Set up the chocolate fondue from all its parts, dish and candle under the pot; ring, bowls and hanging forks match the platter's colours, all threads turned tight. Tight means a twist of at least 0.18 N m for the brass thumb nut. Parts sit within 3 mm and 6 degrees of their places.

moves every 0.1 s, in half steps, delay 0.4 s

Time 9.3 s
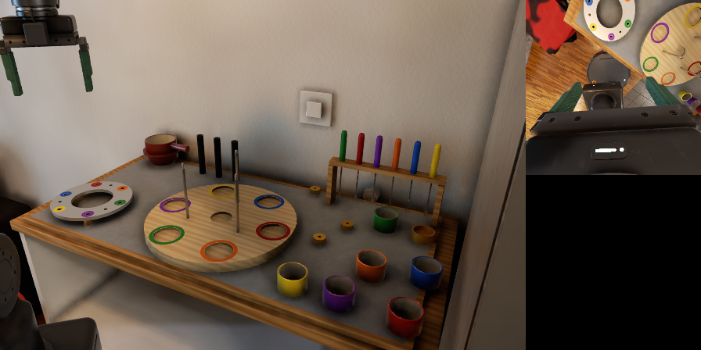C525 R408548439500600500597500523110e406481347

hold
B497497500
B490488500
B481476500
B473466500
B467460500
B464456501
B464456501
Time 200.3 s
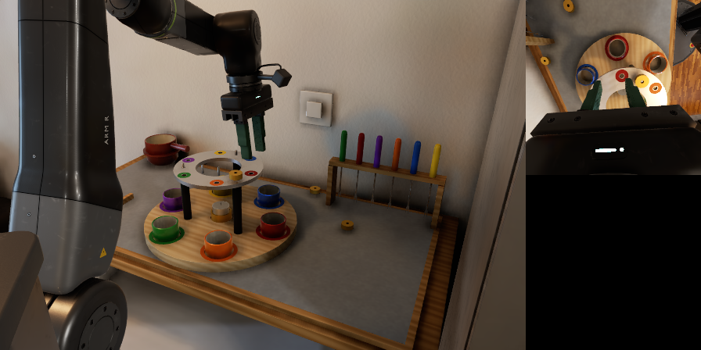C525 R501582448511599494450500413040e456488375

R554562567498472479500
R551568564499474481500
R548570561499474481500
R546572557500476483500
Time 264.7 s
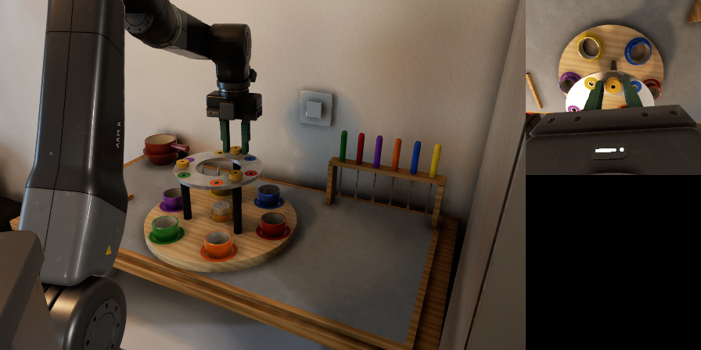C525 R489589467500600500600500492033e456494388

R499498498502390499500
R499498498499390498500
R499500496499390498500
R497498497500390500500
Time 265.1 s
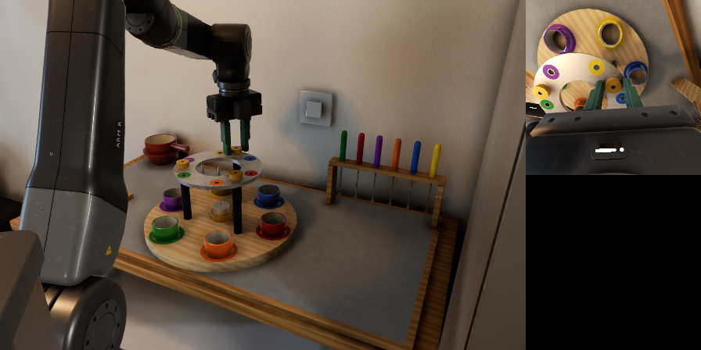C525 R489589467500600500572500569033e456494388

R499498498500390500500
R499498498500390500500
R499498498500392500500
R499498496500416500500
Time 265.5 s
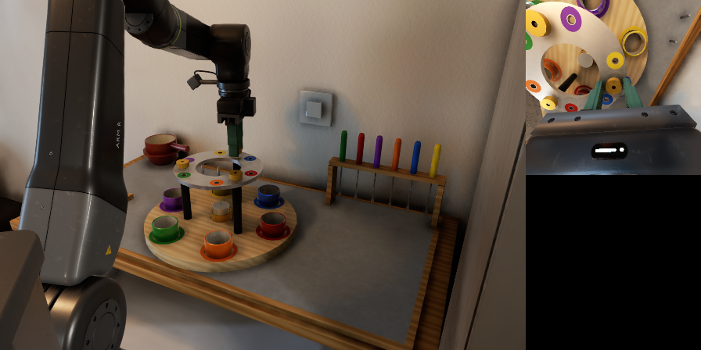C525 R489589467500600500496500600033e456494388

R499498496500460500500
hold
hold
R499498498500500500483
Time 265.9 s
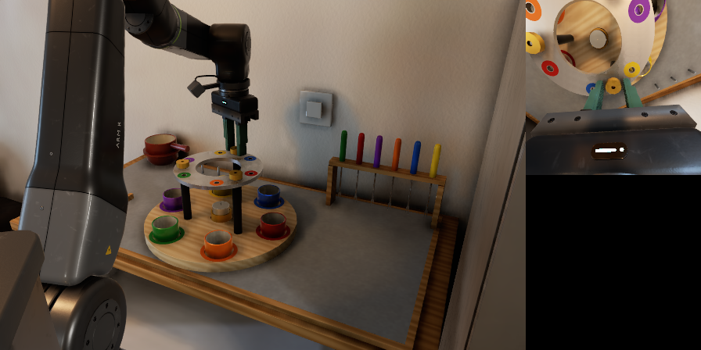C525 R489589467500600500432500573033e456494388

hold
hold
hold
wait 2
R499498496502508499500
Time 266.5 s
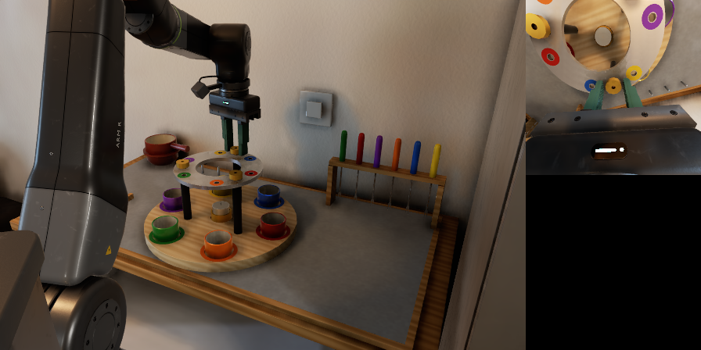C525 R489589467500600500424500566033e456494388

R499498496502548499500
R499498496500590500500
R499498496500606500500
R499498496500610500500
